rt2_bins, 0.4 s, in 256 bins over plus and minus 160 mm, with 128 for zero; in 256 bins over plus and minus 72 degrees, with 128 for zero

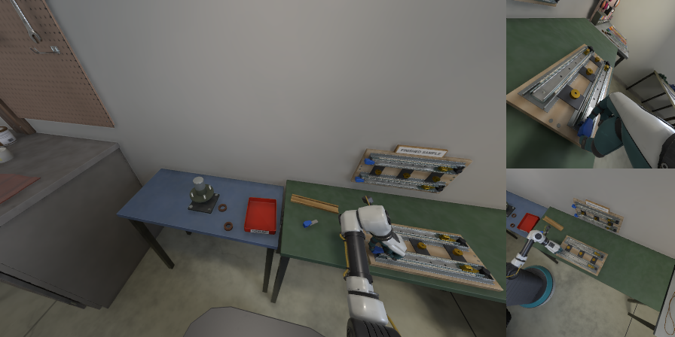R 461 -393 52, 0 0 -100, 0 -100 0, 19, tips 15 22 124, 14 69 125, 7 43 68, -10 41 61, -21 40 55. Base. Camera 75 14 698, 75 16 -64, 20 -98 0

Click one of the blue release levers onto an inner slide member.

0 128 128 134 128 128 128 244 128 128 128 128 128 128 128 128 125 128 129 126 128 128 126 128 128 128
